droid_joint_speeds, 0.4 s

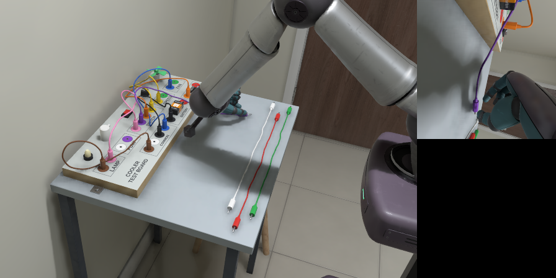R joints -1 58 -9 90 -68 63 76, 494 -240 846, -62 -55 -56, 66 -75 2, 8, tips 15 30 124, 15 63 125, 6 44 74, -10 40 66, -21 39 60. Torso joints 668. Base. Camera 288 787 1534, 22 -76 -61, -94 -32 7

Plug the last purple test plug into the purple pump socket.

[0.00, 0.06, -0.01, -0.02, 0.00, -0.02, 0.03, 0.91, 0.000, 0.000, 0.000, 0.000, 0.000, 0.000, 0.000, 0.000, 0.000, 0.000, 0.000, 0.000, 0.000, 0.000, 0.000, 0.000, 0.000, 0.000, 0.000]
